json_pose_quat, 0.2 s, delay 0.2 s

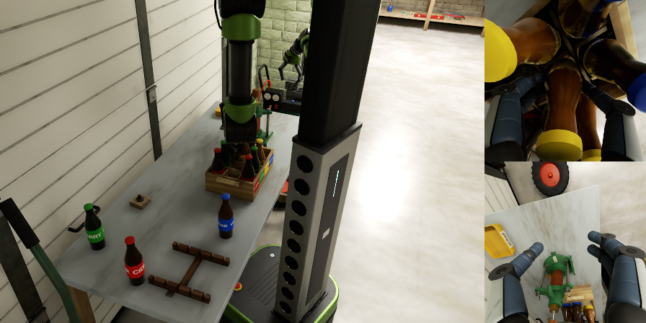R 446 -580 243, 0 0 -100, -97 -24 0, 68, tips 0 -43 145, 12 42 147, -12 42 147. L 282 -43 127, 1 1 -100, -26 -97 -1, 46, tips 0 31 145, 12 -33 146, -12 -32 146. Base. Camera -654 1039 1040, 54 -62 -56, -74 -67 2
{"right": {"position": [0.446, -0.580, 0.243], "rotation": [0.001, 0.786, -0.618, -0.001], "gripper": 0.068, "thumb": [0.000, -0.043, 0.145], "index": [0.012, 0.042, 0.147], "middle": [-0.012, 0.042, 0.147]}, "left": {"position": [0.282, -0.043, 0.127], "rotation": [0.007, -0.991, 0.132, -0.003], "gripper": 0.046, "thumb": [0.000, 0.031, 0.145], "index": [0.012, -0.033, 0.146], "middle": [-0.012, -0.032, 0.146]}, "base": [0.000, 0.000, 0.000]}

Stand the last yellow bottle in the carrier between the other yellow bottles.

{"left": {"position": [0.282, -0.043, 0.113], "rotation": [0.006, -0.991, 0.132, -0.004], "gripper": 0.032, "thumb": [0.000, 0.006, 0.137], "index": [0.012, -0.011, 0.140], "middle": [-0.012, -0.010, 0.140]}}
